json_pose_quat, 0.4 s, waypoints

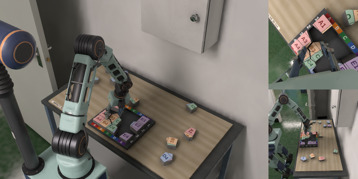R 441 187 889, -3 31 -95, 89 -42 -16, 62. Base. Camera -397 -698 2094, 57 50 -65, 64 -77 -3
{"arm": {"position": [0.441, 0.187, 0.889], "rotation": [0.141, -0.839, -0.522, -0.071], "gripper": 0.062}, "base": [0.000, 0.000, 0.000]}

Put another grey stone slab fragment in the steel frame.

{"arm": {"position": [0.438, 0.189, 0.890]}}
